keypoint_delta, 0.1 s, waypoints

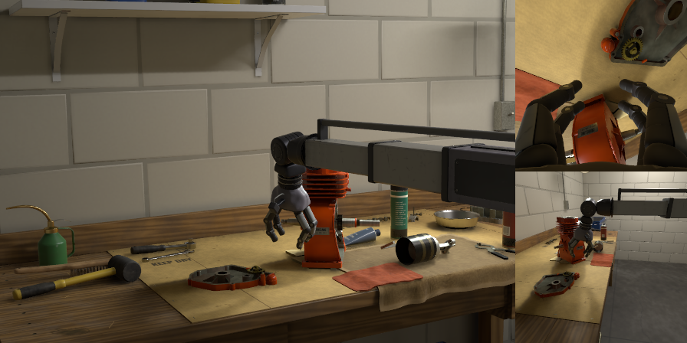R 73 417 1766, 0 95 31, -86 -16 49, 54, tips 19 -35 147, 18 35 147, -18 35 147, -18 -35 147. Camera 531, 0 14 99, 100 2 0

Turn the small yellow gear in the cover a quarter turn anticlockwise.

R442495498526485533506495516t500500500i500500500m500500500r500500500
